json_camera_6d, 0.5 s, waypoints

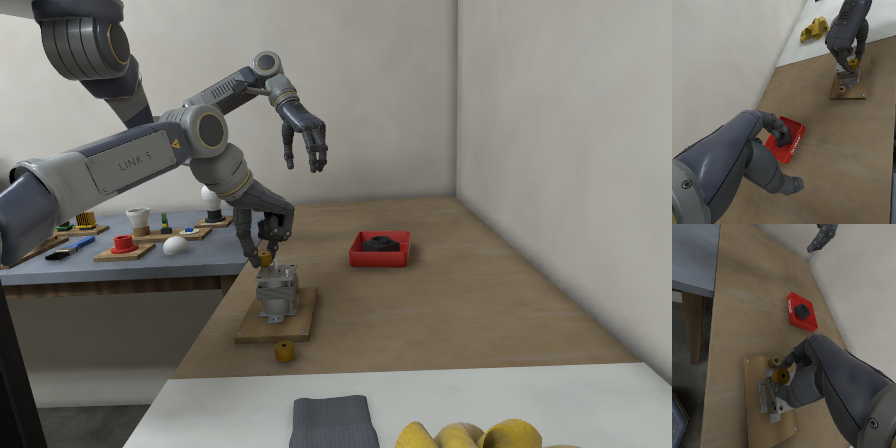R -118 52 711, 5 96 26, 59 -24 77, 8, tips 15 30 124, 17 63 126, 7 44 64, -10 41 57, -22 41 52. L -73 -131 959, 7 96 26, -69 -15 71, 74, tips 15 -2 124, 24 -92 126, 6 -91 126, -10 -40 66, -21 -39 59. Base. Camera 326, -6 -96 -26
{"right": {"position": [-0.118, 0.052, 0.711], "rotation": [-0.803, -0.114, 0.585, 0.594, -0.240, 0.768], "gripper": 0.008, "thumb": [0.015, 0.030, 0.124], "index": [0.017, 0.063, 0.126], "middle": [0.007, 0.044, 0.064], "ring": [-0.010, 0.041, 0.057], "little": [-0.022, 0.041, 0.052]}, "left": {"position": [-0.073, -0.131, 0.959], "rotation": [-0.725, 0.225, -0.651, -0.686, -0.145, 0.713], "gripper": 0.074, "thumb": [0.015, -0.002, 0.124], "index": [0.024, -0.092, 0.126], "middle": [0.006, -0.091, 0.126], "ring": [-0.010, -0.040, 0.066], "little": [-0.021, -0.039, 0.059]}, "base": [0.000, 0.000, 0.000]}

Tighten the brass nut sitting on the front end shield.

{"right": {"position": [-0.117, 0.052, 0.711], "rotation": [0.148, -0.264, 0.953, 0.987, -0.017, -0.159], "gripper": 0.000, "thumb": [0.018, 0.051, 0.117], "index": [0.019, 0.042, 0.118], "middle": [0.007, 0.045, 0.063], "ring": [-0.010, 0.042, 0.056], "little": [-0.021, 0.041, 0.052]}, "left": {"position": [-0.073, -0.131, 0.959], "rotation": [-0.725, 0.225, -0.651, -0.686, -0.145, 0.713], "gripper": 0.074, "thumb": [0.015, -0.002, 0.124], "index": [0.024, -0.092, 0.126], "middle": [0.006, -0.092, 0.126], "ring": [-0.010, -0.040, 0.066], "little": [-0.021, -0.039, 0.059]}, "base": [0.000, 0.000, 0.000]}
